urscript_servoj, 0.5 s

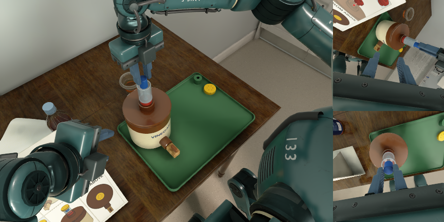R joints 113 -8 -93 55 -67 97 -115, 474 95 277, -1 0 -100, -1 -100 0, 21. L joints 124 90 -94 125 121 -77 -110, 359 272 303, 33 -55 -77, 38 -66 64, 40. Torso joints 299. Base. Camera 123 305 707, 44 -36 -82, -65 -76 -2
servoj([1.9656, -0.1429, -1.6287, 0.9679, -1.1760, 1.6988, -2.0111]) # right
rq_move(206) # right
servoj([2.1602, 1.5790, -1.6345, 2.1784, 2.1178, -1.3393, -1.9190]) # left
rq_move(161) # left
set_torso([0.299])
set_base([0.000, 0.000, 0.0000])

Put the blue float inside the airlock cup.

servoj([1.9355, -0.1248, -1.6432, 1.0199, -1.1960, 1.6569, -1.9870]) # right
rq_move(211) # right
